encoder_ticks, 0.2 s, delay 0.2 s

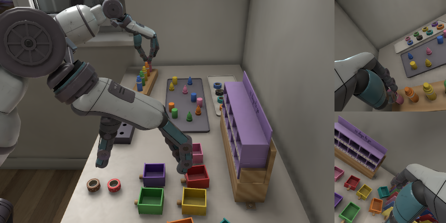R joints 36 23 -25 110 18 -93 30, 684 -154 228, 0 0 -100, 100 0 0, 119, tips 21 -14 152, 30 130 154, 6 130 155. L joints 14 33 21 90 35 -69 -8, 618 641 107, 6 0 -100, -98 -18 -6, 1, tips 22 -45 153, 34 -64 155, 9 -69 155. Torso joints 568. Base. Camera 752 -498 554, -4 83 -55, 100 2 -4
2459,2315,1763,3303,2248,994,2391,119,21,-14,152,30,130,154,6,130,155,2210,2424,2293,3069,2447,1268,1952,1,22,-45,153,34,-64,155,9,-69,155,568,0,0,2048

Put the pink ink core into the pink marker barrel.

2459,2315,1763,3302,2248,994,2391,119,21,-14,152,30,130,154,6,130,155,2209,2423,2291,3064,2446,1273,1950,4,22,-44,153,34,-66,155,9,-71,154,568,0,0,2048
